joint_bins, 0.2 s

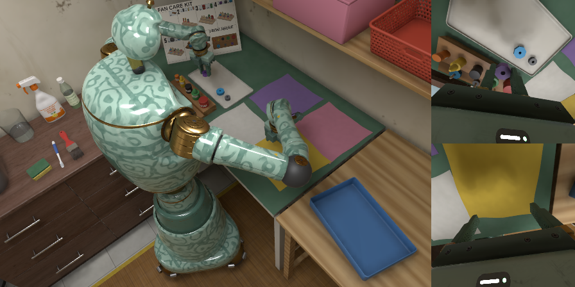R joints 66 54 -84 115 -143 98 -148, 390 -242 122, 0 0 -100, 0 -100 0, 110. L joints 77 60 -93 106 -130 89 -139, 430 311 135, 1 0 -100, 33 -94 0, 31. Torso joints 381. Base. Camera -168 -846 1237, 27 56 -79, 79 -59 -14

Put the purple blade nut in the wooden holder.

128 128 128 128 128 128 128 255 125 138 124 159 116 128 142 63 128 128 128 128
